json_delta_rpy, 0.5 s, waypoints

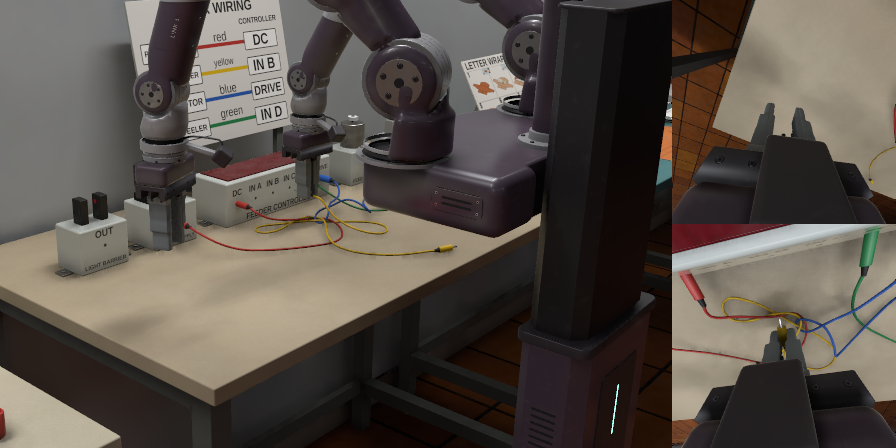R 504 -127 71, -1 1 -100, -1 -100 -1, 10. L 383 332 127, -1 0 -100, 34 -94 0, 28. Base. Camera -628 1194 613, 59 -74 -33, -78 -63 2

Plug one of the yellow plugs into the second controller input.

{"right": {"position": {"x": 48.8, "y": -4.3, "z": -18.1}, "rotation": {"roll": -0.2, "pitch": -0.5, "yaw": 0.0}, "grip": 0.00}, "left": {"position": {"x": 0.0, "y": 0.2, "z": -0.1}, "rotation": {"roll": -0.1, "pitch": 0.1, "yaw": 0.0}}}
